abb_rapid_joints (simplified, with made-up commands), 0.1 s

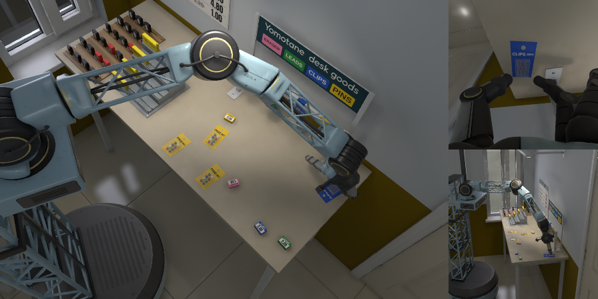R joints -3 82 -50 64 -99 -54 20, 928 -262 897, 27 8 -96, -18 98 3, 42, tips 0 -34 176, 30 125 157, 0 31 178, -30 125 157. Torso joints 706. Base. Camera 303 -620 2087, 23 45 -86, 92 -39 4
MoveAbsJ [-3.5,82.5,-49.6,63.5,-99.2,-53.6,20.3], v10, fine, tool0;
g_MoveTo 42.3;
Set_thumb [0.0,-34.1,175.6];
Set_index [30.3,124.7,156.8];
Set_middle [0.0,31.5,177.6];
Set_ring [-30.3,124.9,156.9];
Set_torso [706.1];
Set_base [0.0,0.0,0.0];

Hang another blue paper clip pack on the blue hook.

MoveAbsJ [-3.1,83.1,-49.5,62.7,-99.1,-53.5,20.5], v40, fine, tool0;
g_MoveTo 42.4;
Set_thumb [0.0,-34.2,175.2];
Set_index [30.3,124.7,156.9];
Set_middle [0.0,31.8,177.7];
Set_ring [-30.3,124.9,157.0];
Set_base [-0.1,0.0,0.0];
